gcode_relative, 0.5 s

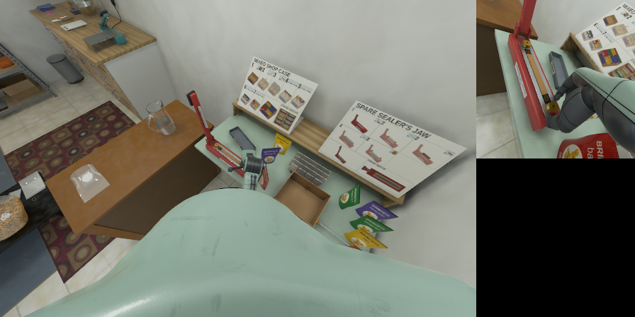R 526 -100 836, 1 0 -100, 99 -11 1, 25, tips 19 25 148, 20 87 150, 8 52 88, -13 48 79. Camera 97 -8 1644, 51 -6 -86, -12 -99 0

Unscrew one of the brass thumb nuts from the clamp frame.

G91 G1 X0.0 Y0.2 Z11.5
M100 (thumb) 1.0 0.4 1.0
